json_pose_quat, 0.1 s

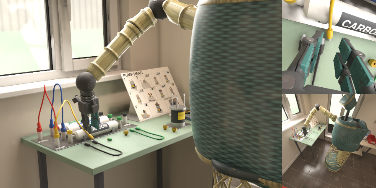R 778 -196 864, 16 -29 -95, -29 -93 23, 32. Base. Camera -200 1024 1316, 49 -85 -19, -87 -50 -2
{"arm": {"position": [0.778, -0.196, 0.864], "rotation": [0.133, 0.977, -0.134, 0.098], "gripper": 0.032}, "base": [0.000, 0.000, 0.000]}

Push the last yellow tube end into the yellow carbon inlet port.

{"arm": {"position": [0.779, -0.197, 0.861], "rotation": [0.135, 0.980, -0.125, 0.078]}}
